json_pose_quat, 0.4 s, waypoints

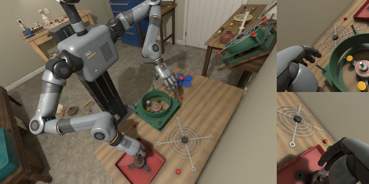R 536 -286 93, 0 -1 -100, 98 21 0, 31, tips 17 23 123, 26 71 125, 6 71 124, -13 40 66. L 476 113 159, 0 0 -100, -92 40 0, 96, tips 17 25 116, 30 -118 116, 6 -120 118, -19 -119 113. Base. Camera 772 -376 731, -51 47 -72, 80 57 -20
{"right": {"position": [0.536, -0.286, 0.093], "rotation": [0.004, 0.628, 0.779, -0.002], "gripper": 0.031, "thumb": [0.017, 0.023, 0.123], "index": [0.026, 0.071, 0.125], "middle": [0.006, 0.071, 0.124], "ring": [-0.013, 0.040, 0.066]}, "left": {"position": [0.476, 0.113, 0.159], "rotation": [0.002, 0.550, -0.835, -0.002], "gripper": 0.096, "thumb": [0.017, 0.025, 0.116], "index": [0.030, -0.118, 0.116], "middle": [0.006, -0.120, 0.118], "ring": [-0.019, -0.119, 0.113]}, "base": [0.000, 0.000, 0.000]}

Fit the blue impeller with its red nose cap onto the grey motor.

{"right": {"thumb": [0.017, 0.022, 0.124], "index": [0.026, 0.071, 0.124]}, "left": {"position": [0.496, 0.260, 0.114], "rotation": [0.000, 0.377, -0.926, -0.006], "thumb": [0.017, 0.026, 0.116], "index": [0.031, -0.118, 0.116], "middle": [0.006, -0.119, 0.117]}}
